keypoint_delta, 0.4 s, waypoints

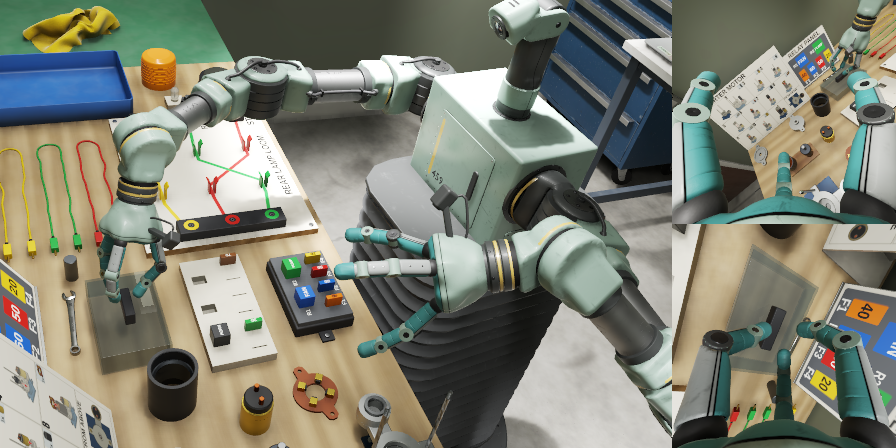R -204 877 802, -8 91 -41, -94 -21 -28, 34, tips 0 -25 147, 22 13 147, -22 12 146. L 121 604 597, -94 35 1, -1 -6 100, 142, tips 0 82 147, 71 -41 147, -71 -41 147. Base. Camera 971, 10 65 75, 99 -16 0

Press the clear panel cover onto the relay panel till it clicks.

R502512500505500501497498499t500500500i500500499m500500500 L500500500500500500500500500 B500500500
